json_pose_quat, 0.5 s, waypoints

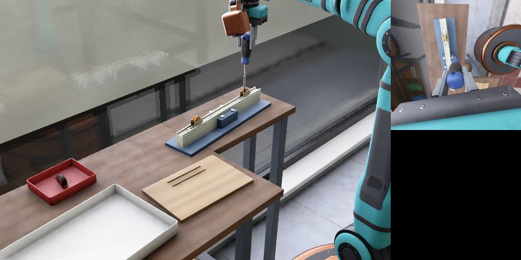R 606 -24 279, 0 1 -100, -93 -36 0, 31. Camera -470 968 817, 70 -51 -50, -60 -80 -1
{"arm": {"position": [0.606, -0.024, 0.279], "rotation": [0.004, -0.825, 0.566, 0.002], "gripper": 0.031}}

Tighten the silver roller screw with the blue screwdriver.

{"arm": {"position": [0.670, -0.110, 0.257], "rotation": [0.002, -0.973, 0.233, 0.000], "gripper": 0.022}}
